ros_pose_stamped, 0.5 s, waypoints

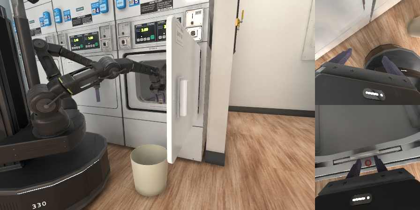R 726 105 468, 35 36 -87, 71 -70 0, 46. L 265 312 487, 0 0 -100, 0 -100 0, 110. Camera 280 -940 685, 36 91 -22, 93 -38 -2
right_pose: {position: {x: 0.7262, y: 0.1048, z: 0.4678}, orientation: {x: -0.891, y: -0.373, z: -0.238, w: 0.102}}
right_gripper: {position: 0.0463}
left_pose: {position: {x: 0.2652, y: 0.3118, z: 0.4866}, orientation: {x: 1.000, y: 0.000, z: -0.001, w: 0.000}}
left_gripper: {position: 0.1100}

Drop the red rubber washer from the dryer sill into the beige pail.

right_pose: {position: {x: 0.7277, y: 0.1055, z: 0.4559}, orientation: {x: -0.890, y: -0.373, z: -0.240, w: 0.102}}
left_pose: {position: {x: 0.2651, y: 0.3116, z: 0.4866}, orientation: {x: 1.000, y: 0.000, z: 0.000, w: 0.000}}
